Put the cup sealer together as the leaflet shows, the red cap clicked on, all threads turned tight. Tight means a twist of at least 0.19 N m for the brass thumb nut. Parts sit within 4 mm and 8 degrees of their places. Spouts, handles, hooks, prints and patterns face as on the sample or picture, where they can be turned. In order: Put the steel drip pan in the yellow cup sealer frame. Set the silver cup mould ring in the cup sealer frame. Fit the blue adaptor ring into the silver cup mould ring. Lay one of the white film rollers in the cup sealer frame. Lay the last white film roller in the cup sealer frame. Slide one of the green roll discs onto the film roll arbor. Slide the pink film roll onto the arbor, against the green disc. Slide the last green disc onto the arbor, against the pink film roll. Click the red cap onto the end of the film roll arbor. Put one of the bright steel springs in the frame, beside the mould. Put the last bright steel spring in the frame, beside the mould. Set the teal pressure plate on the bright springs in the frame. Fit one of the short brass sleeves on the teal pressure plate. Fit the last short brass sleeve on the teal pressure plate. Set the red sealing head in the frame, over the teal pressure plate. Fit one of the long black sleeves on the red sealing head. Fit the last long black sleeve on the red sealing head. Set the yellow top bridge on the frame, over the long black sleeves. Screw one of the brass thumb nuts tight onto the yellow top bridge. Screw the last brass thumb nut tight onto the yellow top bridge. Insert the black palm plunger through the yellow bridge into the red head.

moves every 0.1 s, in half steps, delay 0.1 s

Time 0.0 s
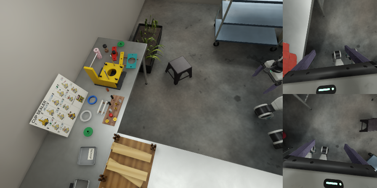C562 R677747389500600500481500598128e719693450 L707759295500600500481500598128e765702248

hold
R500494500 L500494500
R500480500e500482500 L500480500e500482500
R500464500e500464500 L500464500e500464500
R500454500e500456500 L500454500e500456500
R500454500e501456499 L500454500e500456500
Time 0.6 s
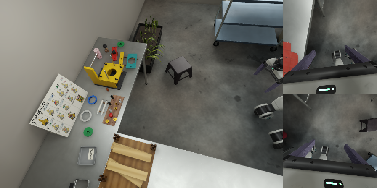C562 R677740389500600500481500598128e719686449 L707752295500600500481500598128e765696248

R500460500e500458500 L500460500e500458500
R500474500e499466501 L500474500e500466497
hold
R500500500
L500500500
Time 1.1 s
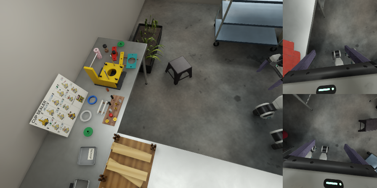C562 R677735389500600500481500598128e719680450 L707746295500600500481500598128e765689248

hold
hold
R498500513498500504500 L499496490500500503500
R494500529498500510500 L498492474498500507500
R489498556496500517500 L498486453496500517500
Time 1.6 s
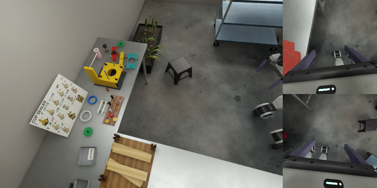C562 R676734392496600499481500598128e721680454 L707745293498600500481500598128e767689246

R485496579496500522500 L497480435495500524500
R484494596495500527500 L497474419494500529500
R481494604494500529500e563532605 L494470408493500531500
R481496607493500531500e570540601 L493468403491500532500
R481496607494500532500 L493468406493500534500
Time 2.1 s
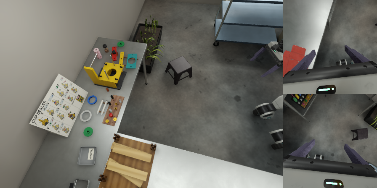C562 R672733418471595494481500598128e736688480 L706738270471595494481500598128e786696235

R483494600494502529500 L494470413494500529500
R485494587496502525500 L496474425493500525500
R489496565498500518500 L497482446495500518500
R493498539498500510500 L499490469497500511500
R496500517 L498496486
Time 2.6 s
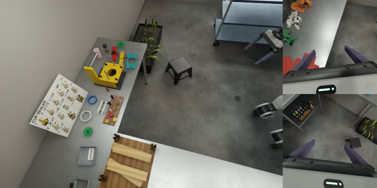C562 R669732438452587490481500598128e749700494 L705732253452587491482500598128e799703231

R498500504501502501500
R499500501
R500500500500500500500
hold
hold
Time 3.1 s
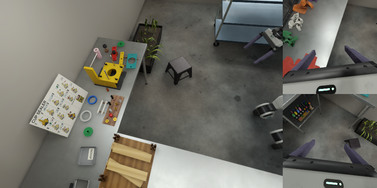C562 R668732439451586490481500598128e751702495 L704732252451587491481500598128e801704231

B502500499
B506500499
B511500498
B515500496
B520500495
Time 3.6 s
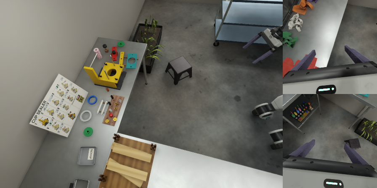C562 R665732439451586491482500598128e748702494 L699732252451587491482500598128e795704230

B524500495
B528500494
B532500492
B536499491
B539499491
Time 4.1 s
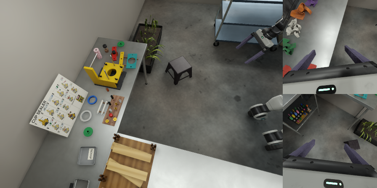C562 R651732440450586492484500599128e735702493 L680732252451587492485500599128e776704228

L500500500 B543500490
B546500489
B550499488
B553499487
B556500487
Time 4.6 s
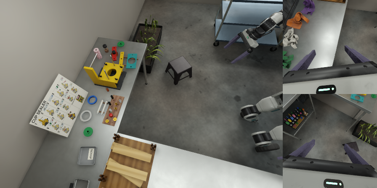C562 R628732442450586494489500599128e714702492 L650732254450587495489500599128e744704225

B559500486
B562499486
B564499485
B566499484
B568499484
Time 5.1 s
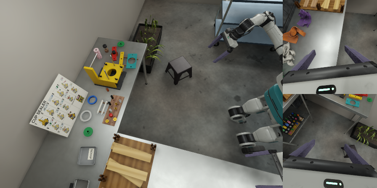C562 R598732447450586497494500600128e688702491 L609732257450587497495500600128e701704223

B570499484
B571499483
B572499483
B573498483
B574498482
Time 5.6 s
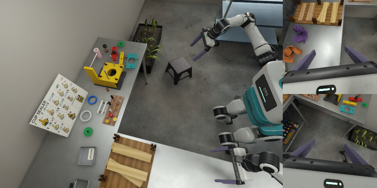C562 R568732453450586500500500600128e663702492 L568732263450587500500500600128e663704223

B574499482
B574499483
B574499483
B574499482
B573499482
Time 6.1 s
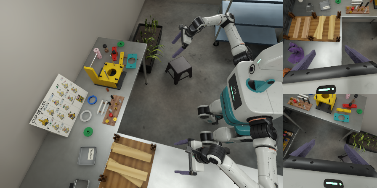C562 R530732464450587504508500600128e625702496 L516732274450587504508500600128e603704228

B572499483
B571499484
B570499484
B568499484
B566499484
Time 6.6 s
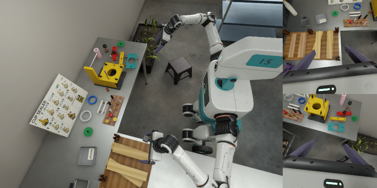C562 R498732475450587507514500599128e594702501 L472732287451587507514500599128e556704235

B564499485
B561499485
B559499486
B556499487
B553499487
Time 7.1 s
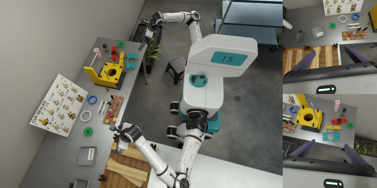C562 R471732486451587510519500598128e569702507 L435732300451587510520500598128e515704244

B550500488
B547500489
B543500490
B540499491
B536499492
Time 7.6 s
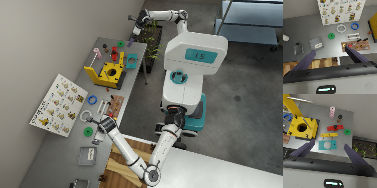C562 R452732496451587512524500597128e550702513 L407732311452587512524500597128e486704252

B532500492
B528500493
B524500494
B519500496
B515500497
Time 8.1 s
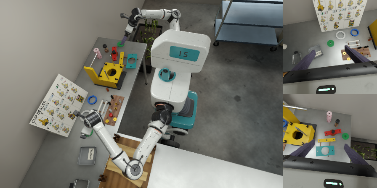C562 R440732502452587513526500597128e539702516 L391732319452587513526500596128e468704257

B511500497
B506500498
hold
hold
hold
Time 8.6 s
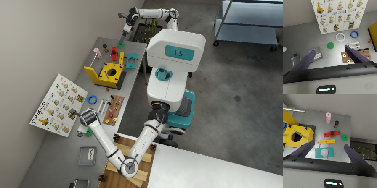C562 R438732503452586513526500596128e537702517 L388732320452587513527500596128e465704258

hold
L498506491506492497497
L494510481512484495493
L490516474516478494500
L489520470520472492495
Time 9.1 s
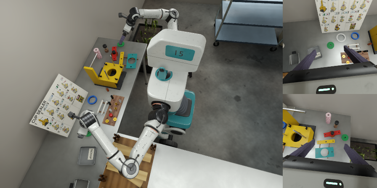C562 R438732503452586513526500596128e537702517 L387734317453587515516492598121e466706257

L487520468523470493500
L487520468523470493496
L489520467520470492500
L487518465520470492495
L486520467522470491500
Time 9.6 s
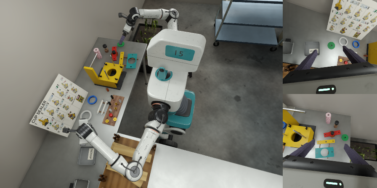C562 R438732503452586513526500596128e537702517 L383740308455587520487471595107e470710254

L486520467523470493495
L487520468522470494500
L489520467520470492496
L486518467522470491500
L486518467522470491495
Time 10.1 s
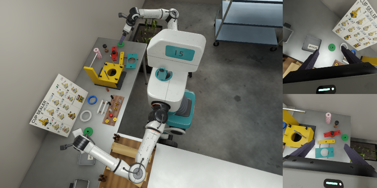C562 R438732503452586513526500596128e537702517 L379745298455586525458455579098e474713253

L486520467520470492500
L486520467520470495496
L486520467522470494500
L487520465520468492495
L486520467520468492500
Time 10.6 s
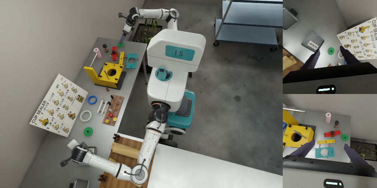C562 R438732503452586513526500596128e537702517 L376750290454584529437446556083e476715252

L486520467522470494495
L485518465520470495500
L485518465519468494496
L486520467520468492500
L486518467520468495500
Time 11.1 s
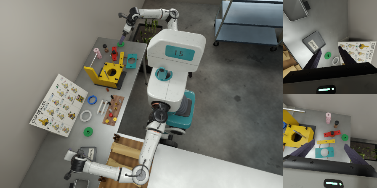C562 R438732503452586513526500596128e537702517 L371756280450581531420443519075e478716251

L486520464520468495500
L485520465520468495495
L485520465519468494500
L485518465519468494500
L485518465519468497500
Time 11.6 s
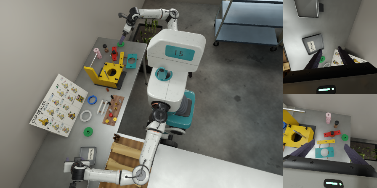C562 R438732503452586513526500596128e537702517 L367761270445578530416448483070e479717251

L486520464519468497495
L486520464520468495500
L486520464517468495500
L486520464517468495500
L483518464519466497495
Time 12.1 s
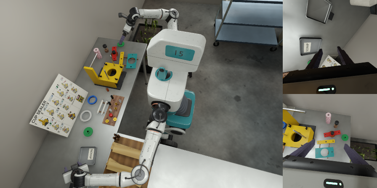C562 R438732503452586513526500596128e537702517 L363767260440576526425458450065e478717251

L483520464519466497500
L486520464517468495500
L488520463517468495500
L486520464517466495495
L486520464517466495500
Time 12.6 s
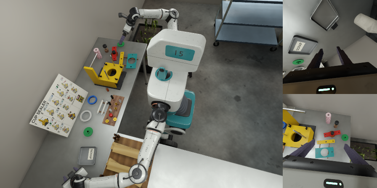C562 R438732503452586513526500596128e537702517 L360772251437575520441471424054e476717252

L486520464517466495500
L488520463517466495500
Re499500499 L486520461517468495496e478492509
L486520461517468495500
L485518463516466496500
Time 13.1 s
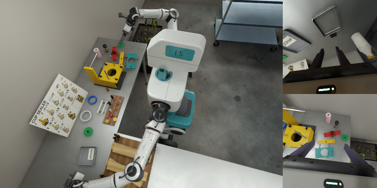C562 R438732503452587513526500596128e537702517 L355778240435575512471490405051e470716254

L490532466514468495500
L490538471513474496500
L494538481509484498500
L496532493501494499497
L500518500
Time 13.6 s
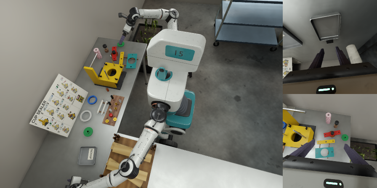C562 R438732503452587513526500596128e537702517 L353786234436576507490500401051e464717257

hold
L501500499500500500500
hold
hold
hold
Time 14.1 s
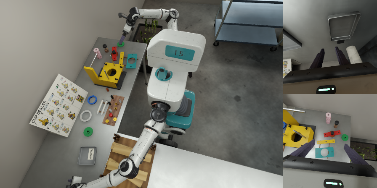C562 R438732503452587513526500596128e537702517 L353788234436577506490500401048e464718258

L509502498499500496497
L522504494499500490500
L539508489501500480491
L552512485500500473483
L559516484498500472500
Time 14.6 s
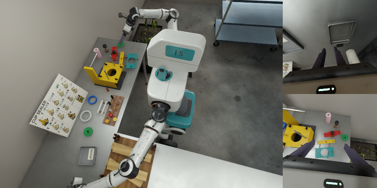C562 R438732503452587513526500596128e537702517 L361789232447585506490500401028e464717258

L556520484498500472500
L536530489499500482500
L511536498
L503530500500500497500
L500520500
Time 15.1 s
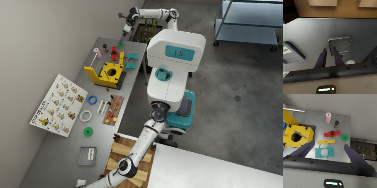C562 R438732503452587513526500596128e537702517 L369797229459591505490501401028e462718259

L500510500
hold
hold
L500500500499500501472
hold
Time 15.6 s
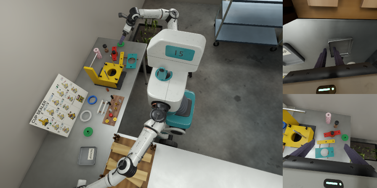C562 R438732503452587513526500596128e537702517 L369798229459591505490501401028e462718259

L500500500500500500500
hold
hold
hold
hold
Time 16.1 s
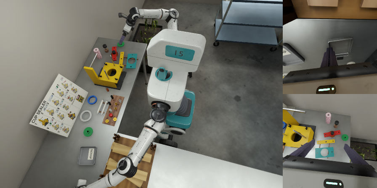C562 R438732503452587513526500596128e537702517 L369798229459591505490501401001e462718259

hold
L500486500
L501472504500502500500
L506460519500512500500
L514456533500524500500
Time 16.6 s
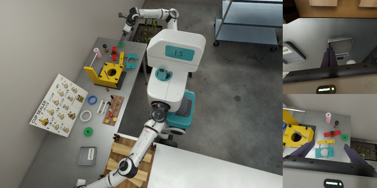C562 R438732503452587513526500596128e537702517 L369793231459591506486501401001e464717258

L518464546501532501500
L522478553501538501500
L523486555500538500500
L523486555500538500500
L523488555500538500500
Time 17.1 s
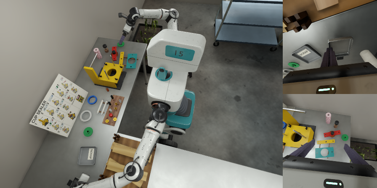C562 R438732503452587513526500596128e537702517 L375787244462591518457501410001e471716254

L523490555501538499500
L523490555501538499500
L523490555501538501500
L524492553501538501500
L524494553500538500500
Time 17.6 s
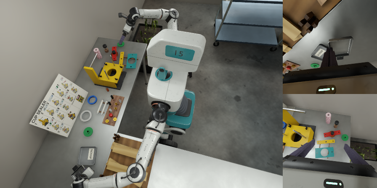C562 R438732503452587513526500596128e537702517 L381784258471591531428500431001e474717253

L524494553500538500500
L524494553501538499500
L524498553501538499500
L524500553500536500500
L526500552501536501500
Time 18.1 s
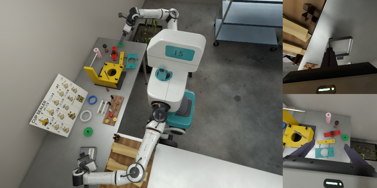C562 R438732503452587513526500596128e537702517 L389783275485591540407501464001e473716253

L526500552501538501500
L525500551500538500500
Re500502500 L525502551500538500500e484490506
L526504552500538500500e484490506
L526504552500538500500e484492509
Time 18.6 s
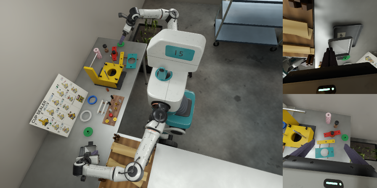C562 R438732503452587513526500596128e537702517 L396783289500591542400500500001e471715254

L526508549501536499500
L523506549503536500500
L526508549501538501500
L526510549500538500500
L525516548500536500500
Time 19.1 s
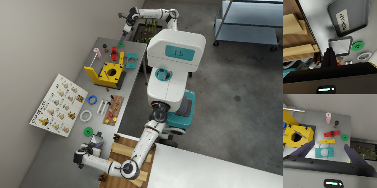C562 R438732503452587513526500596128e537702517 L403785301513590541405499532001e467714256

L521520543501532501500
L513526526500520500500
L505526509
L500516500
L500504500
